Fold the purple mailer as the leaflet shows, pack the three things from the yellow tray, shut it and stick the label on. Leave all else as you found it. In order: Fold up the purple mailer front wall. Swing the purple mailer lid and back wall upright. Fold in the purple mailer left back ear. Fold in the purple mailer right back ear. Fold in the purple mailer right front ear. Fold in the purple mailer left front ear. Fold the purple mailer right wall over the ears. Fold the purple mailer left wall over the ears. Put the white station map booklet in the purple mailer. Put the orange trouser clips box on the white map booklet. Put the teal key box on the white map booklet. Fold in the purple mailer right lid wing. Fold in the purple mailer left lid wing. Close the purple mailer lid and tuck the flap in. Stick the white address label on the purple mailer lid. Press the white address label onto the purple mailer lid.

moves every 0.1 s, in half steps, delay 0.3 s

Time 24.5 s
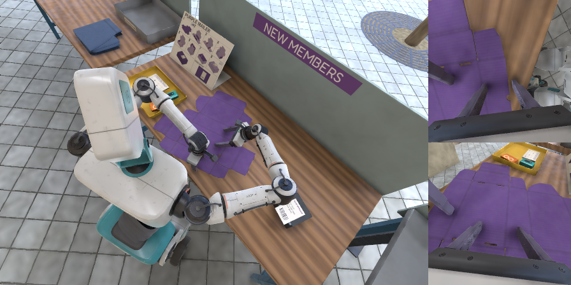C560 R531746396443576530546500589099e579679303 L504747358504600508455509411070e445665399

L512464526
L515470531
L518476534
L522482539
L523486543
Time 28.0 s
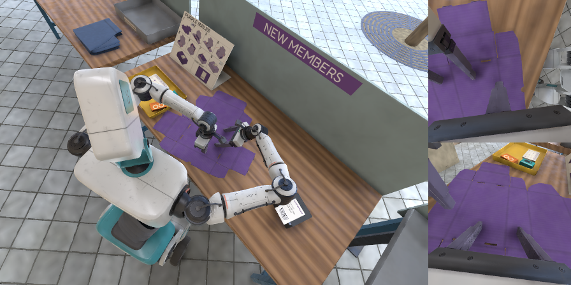C560 R531746396443576530546500589099e579679303 L509737369500600500454500411000e442665402

L483514472506502498540
L492508486502500499539
hold
hold
hold
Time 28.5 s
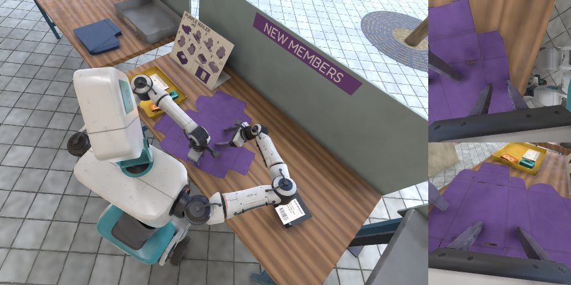C560 R531746396443576530546500589099e579679303 L503742358504600508454509412050e444662400

R495544491 L500510500
R495548491 L500520500
L501528502
L501528502
L503520503
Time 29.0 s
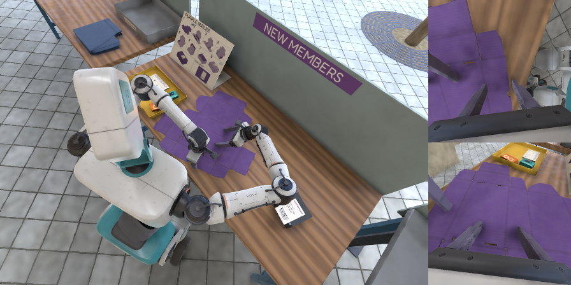C560 R531746396442576530546500589099e579679303 L503743357504600508454509412070e444662400

L504512505
L508510512
L512510521
L515508529
L519504536
